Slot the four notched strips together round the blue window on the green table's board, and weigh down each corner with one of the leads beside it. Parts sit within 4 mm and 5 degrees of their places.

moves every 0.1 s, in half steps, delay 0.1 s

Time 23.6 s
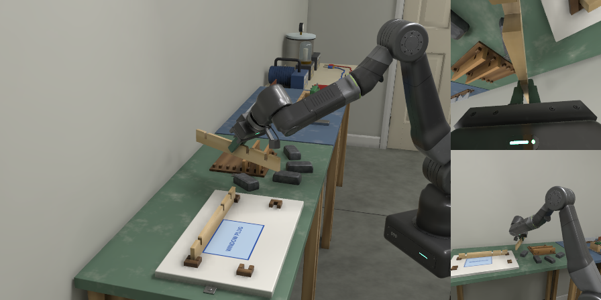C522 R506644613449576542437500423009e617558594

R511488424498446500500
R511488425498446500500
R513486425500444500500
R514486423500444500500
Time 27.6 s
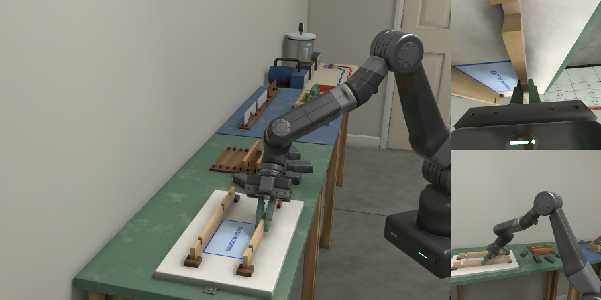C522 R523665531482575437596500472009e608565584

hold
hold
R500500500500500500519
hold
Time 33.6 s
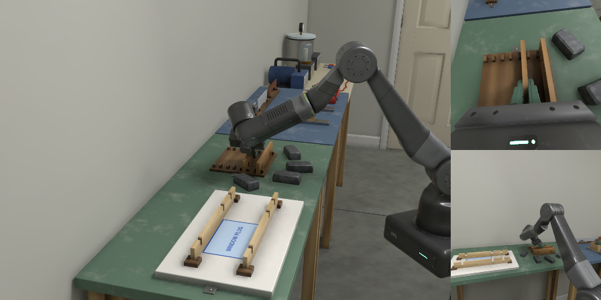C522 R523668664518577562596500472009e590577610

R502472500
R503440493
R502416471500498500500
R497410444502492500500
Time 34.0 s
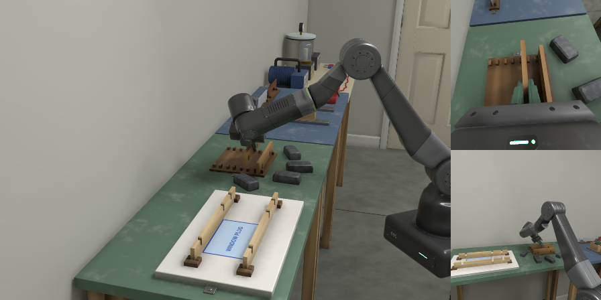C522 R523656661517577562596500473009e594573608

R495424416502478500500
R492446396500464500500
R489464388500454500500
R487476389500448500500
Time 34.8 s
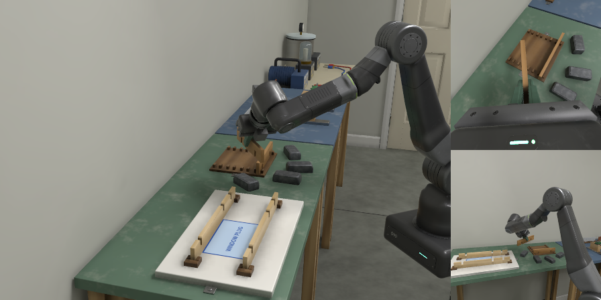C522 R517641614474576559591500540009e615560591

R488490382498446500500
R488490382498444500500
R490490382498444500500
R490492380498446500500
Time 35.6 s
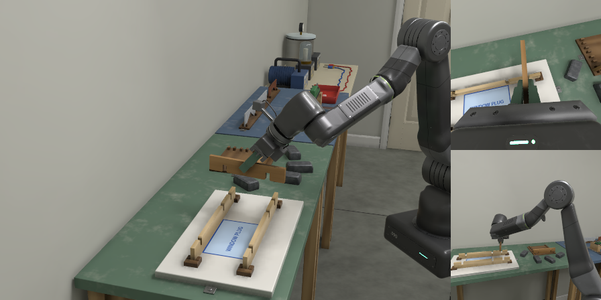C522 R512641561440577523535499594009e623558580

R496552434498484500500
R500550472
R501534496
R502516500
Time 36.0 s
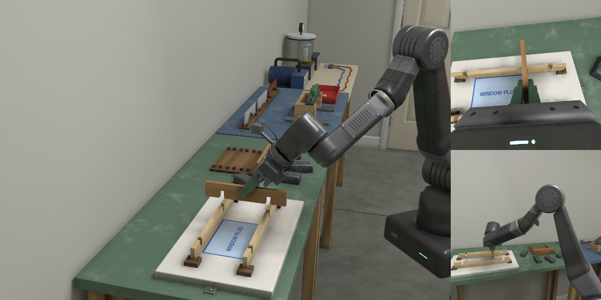C522 R511651552439577518528500596009e619561575

R500506502
hold
hold
R502498502
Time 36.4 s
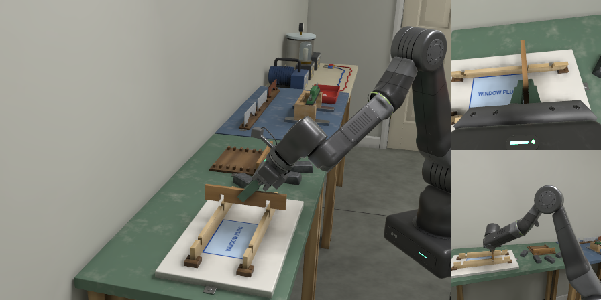C522 R511652552439577518528500596009e619562575

hold
hold
hold
R501498504
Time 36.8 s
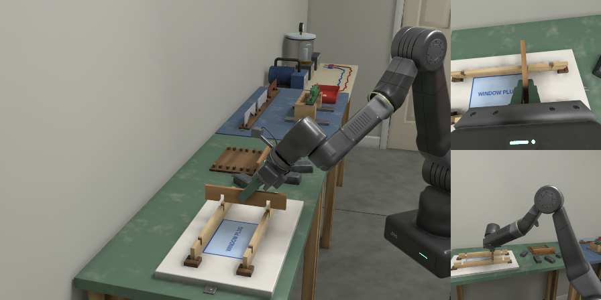C522 R511652552439577518528500596009e619562575

hold
hold
hold
R502506502
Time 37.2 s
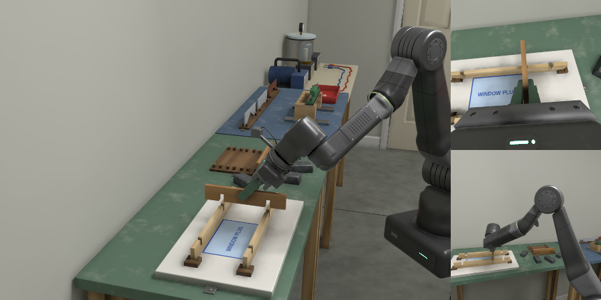C522 R511652552439577518528500596009e619562575

R502512500502500500500
R500518500
R500522502
R502526502
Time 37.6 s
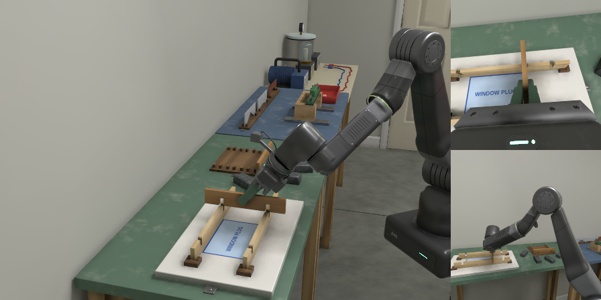C522 R511657552439577519528499596009e617563574

R502526502
R502526502
R502526502
R502520500
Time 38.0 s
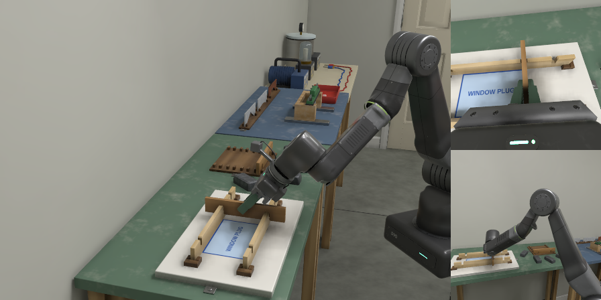C522 R511663552439577518528499596009e614565572

R502514500
R502508502
hold
hold
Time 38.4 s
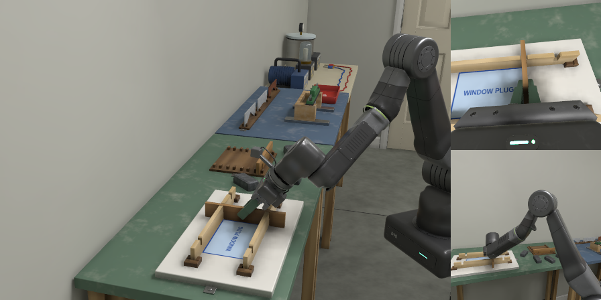C522 R511665552439577518528499596009e613565572

hold
hold
R500500502500500500519
hold
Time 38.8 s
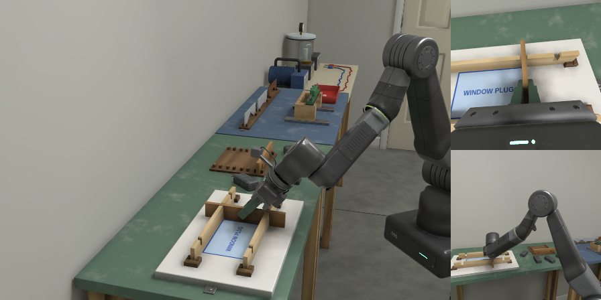C522 R511665552438577518528499596009e613566572

hold
hold
hold
hold
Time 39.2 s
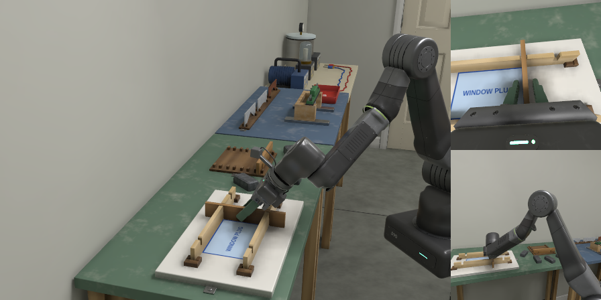C522 R511665552439577518528499596028e613566572

hold
hold
R514474498
R528448498500502500506
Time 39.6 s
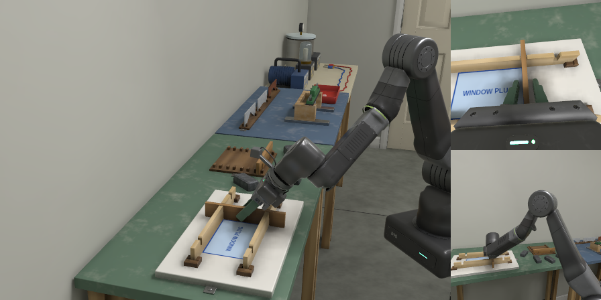C522 R512663552439577518528499596028e615565572

R539430516500506500500
R541426540500514500500
R532436562500526500500
R521456574500534500500
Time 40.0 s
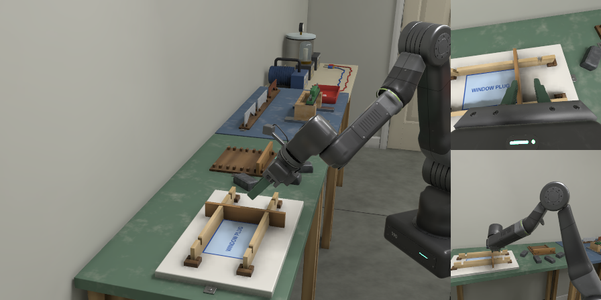C522 R520648560441577525539500592034e625558579

R515472575500536500500
R514480575500536500500
R509484573500538502500
R509486573500538502500
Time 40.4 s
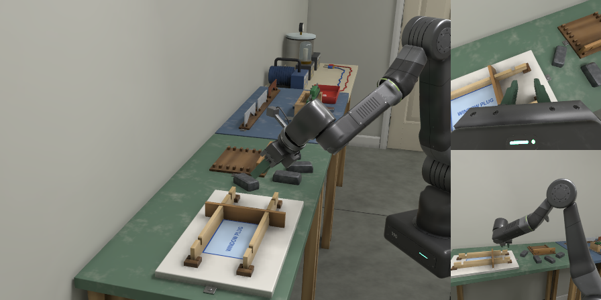C522 R523644576450577540563500578034e627556583

R509490573502536500500
R507490574502536500500
R507492574500536500500
R507492574500538500500
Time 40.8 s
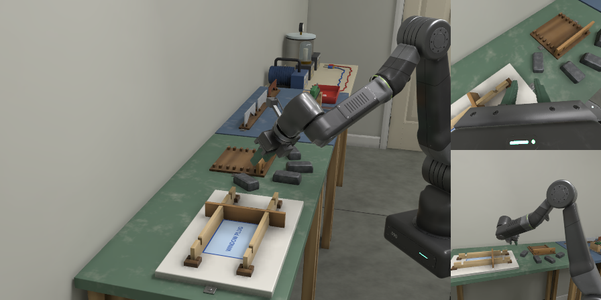C522 R524642592463577553582500558034e624557585

R509492573502538500500
R507492572502536500500
R509494571500536500500
R509494571500536500500
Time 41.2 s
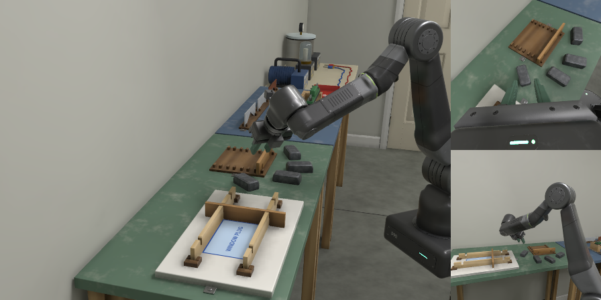C522 R526640608480577561595500532034e619558589

R509494571502536502500
R509494569502536500500
R511496569500536500500
R511500569500536500500
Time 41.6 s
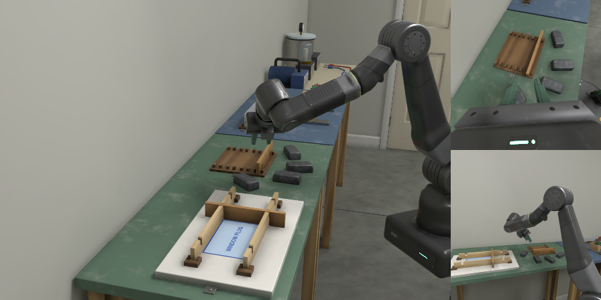C522 R527640624497576564600500504034e613560593

R511504571502536500500
R511510573502536500500
R513522583500530500500
R513532587500524502500
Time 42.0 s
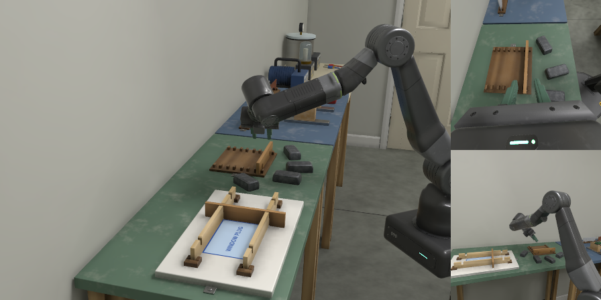C522 R529643641515576563598499478034e606564599

R512538567
R510538541502504500500
R507526519
R503512508
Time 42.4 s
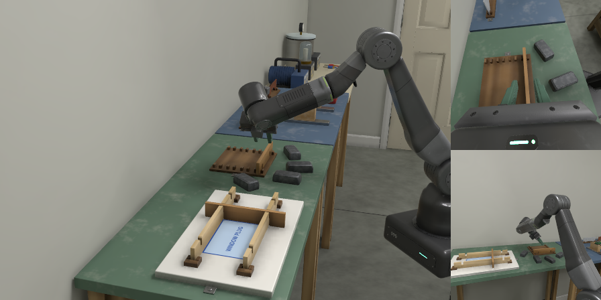C522 R531651652519576563596500472034e602567604

R504504501
hold
hold
hold
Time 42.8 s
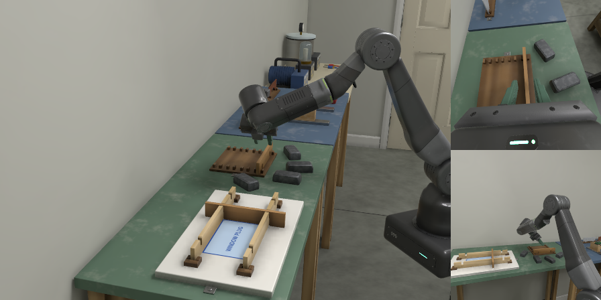C522 R532651653518576563596500472034e602567604

hold
hold
R502496498
hold
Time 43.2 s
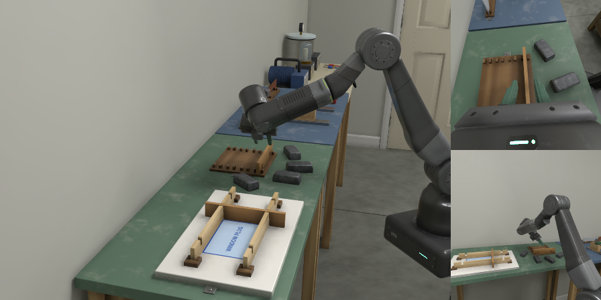C522 R531651652518576563596500472034e602567604

R502498498
hold
hold
R508522513
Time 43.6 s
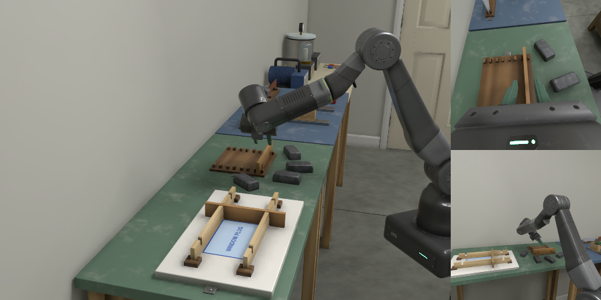C522 R531651652518576563596500472034e602567604

R512546524498500500500
R513556530
R510554529
R510542523
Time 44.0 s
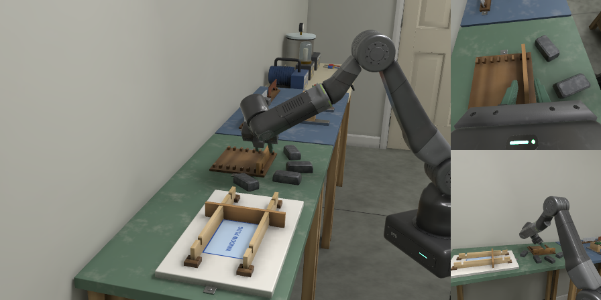C522 R533663658518576562596500472034e598569607

R506528515500500502466
R505516507
R505506503
R502500502
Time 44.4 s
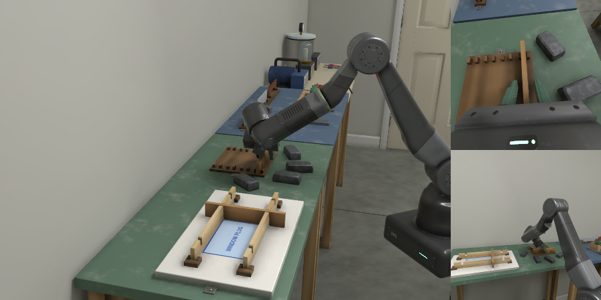C522 R534667661518576562596500472020e597571608

hold
hold
hold
hold
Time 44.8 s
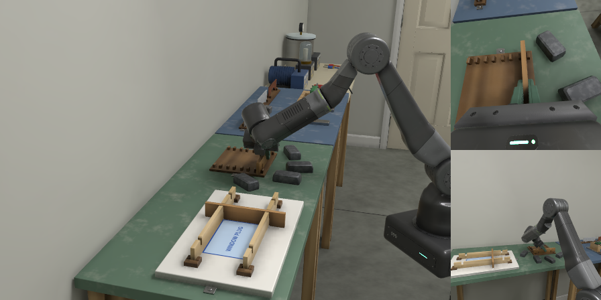C522 R534667661518576562596500472009e597571608

R502470498
R500442490
R496434458500498500500
R488444425502496500500
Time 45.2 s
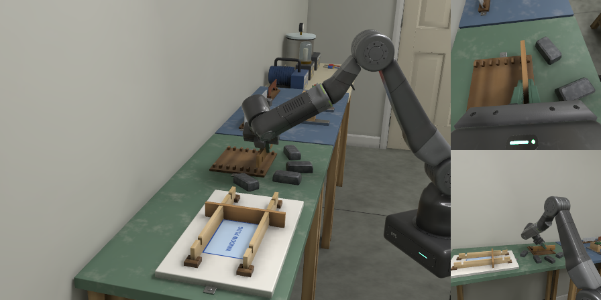C522 R533658657517577562596500473009e601567606

R481458406502490500500
R481472400500482498500
R478482398498474500500
R478486398498468500500
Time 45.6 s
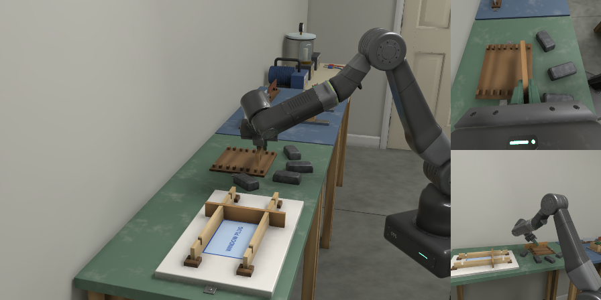C522 R528651635509576564599500486009e605565596

R477490400500464500500
R477494400500462500500
R477494400500462500500
R477492402498462500500
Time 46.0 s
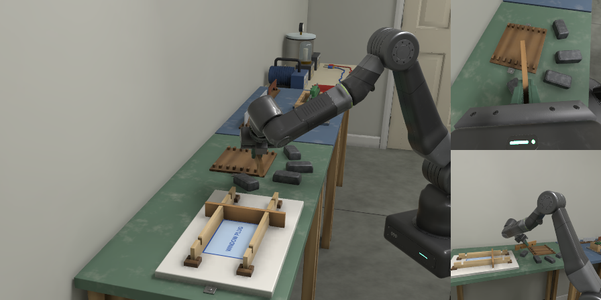C522 R522650613491576565599499514009e608564587

R477492402498462500500
R477492400500462500500
R477494400500462500500
R477494400498464500500
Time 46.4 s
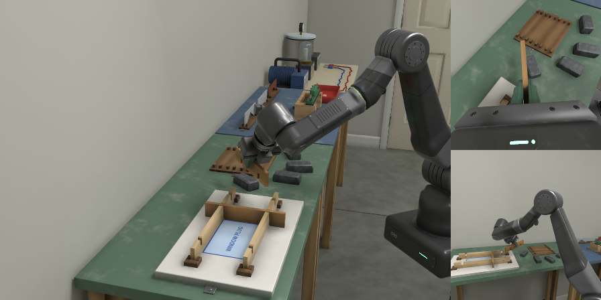C522 R517648590473576559591499542009e611564580

R479492400498464502500
R478492398498462502500
R479494400500462500500
R479494400500462500500
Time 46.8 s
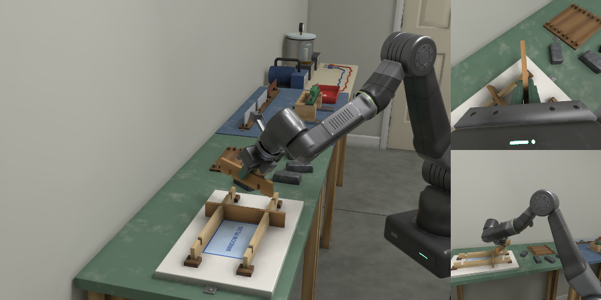C522 R511647568457576549575500566009e613565573

R478492398498462500500
R478492398498462500500
R479492400500462500500
R478494398500464500500
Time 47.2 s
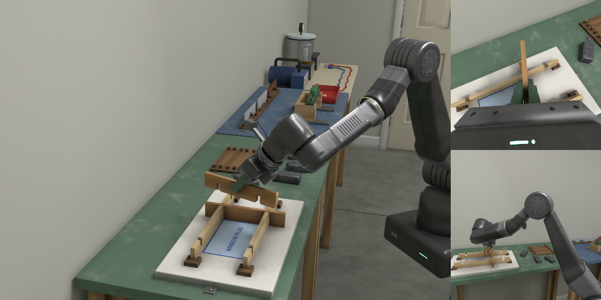C522 R506646545445576534553499585009e613568566

R480494396498466500500
R480498394498468500500
R479504392500476500500
R480512398500484500500
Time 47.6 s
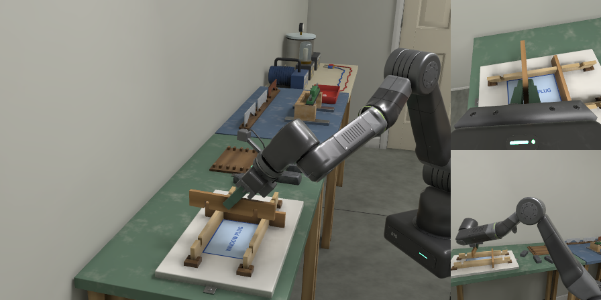C522 R501646521439577521532499595009e610575556

R486522425
R493528457498496502500
R497524482
R499514496
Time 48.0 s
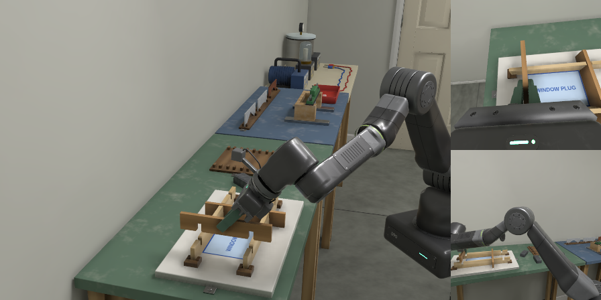C522 R499652508438576518528500596009e607582549

hold
hold
hold
hold
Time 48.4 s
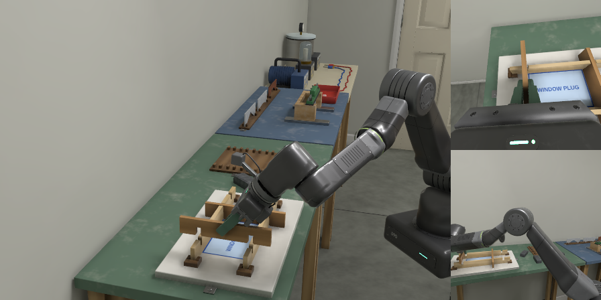C522 R498652508438576518528500596009e607582549

R501498504
R501498506
R501498506
hold
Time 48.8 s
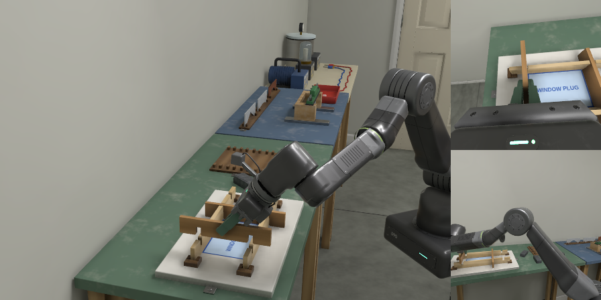C522 R498652509438576518528500596009e607582549

hold
R500504502
R500512502500502500500
R500520502
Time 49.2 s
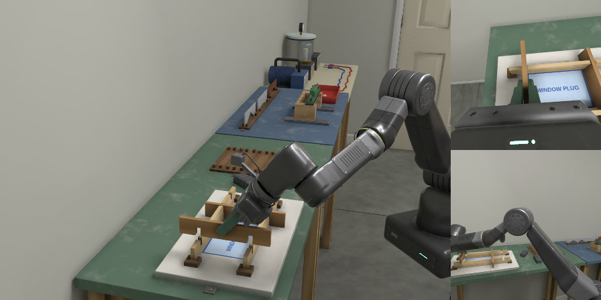C522 R498654509438576518528500596009e606583549

R502524502
R502526502
R500526502
R500526502
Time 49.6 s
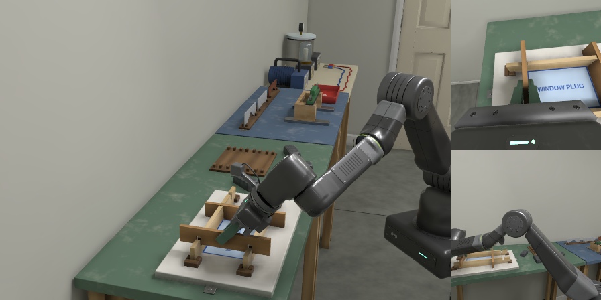C522 R498660509438576519529500596009e605585548

R502524502
R502520502
R500514502
R500506502
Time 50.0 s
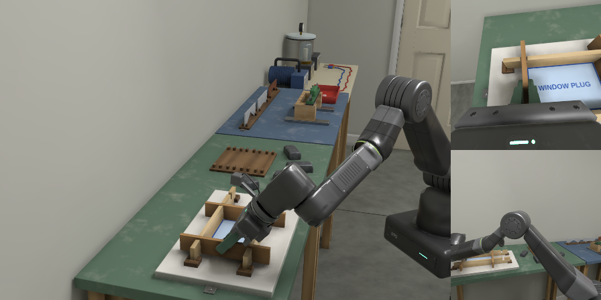C522 R498665509438576519529500596009e604586547

hold
hold
R502500502500500498519
hold
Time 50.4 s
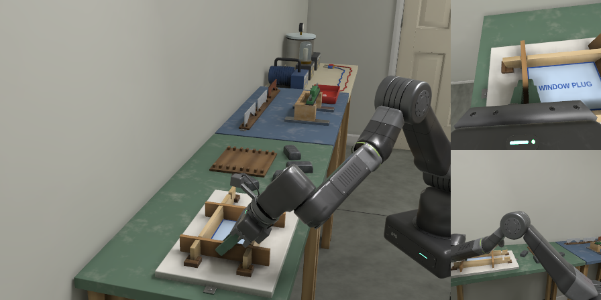C522 R498665509438576519528500596009e604586547

hold
hold
hold
hold
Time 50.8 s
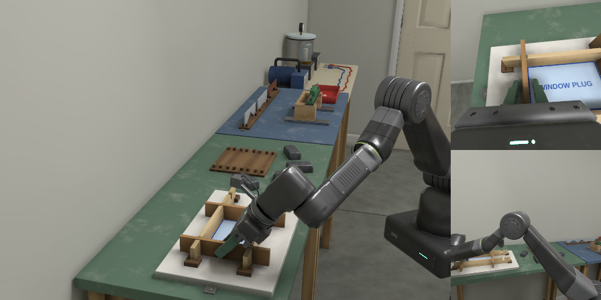C522 R498665509439577519528500596028e604586547

hold
hold
R514472500
R529446502498500502540
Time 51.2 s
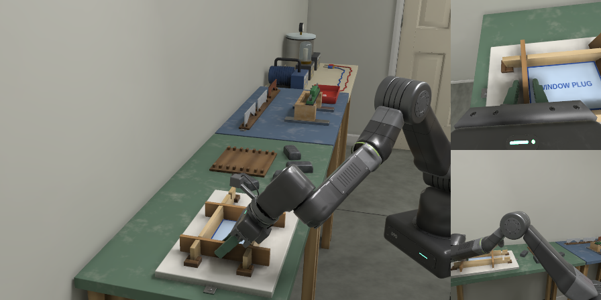C522 R499663509439577519529500596028e605585547

R548428521496504503540
R560426547492508501540
R562438577484516504540
R556460601477524506540
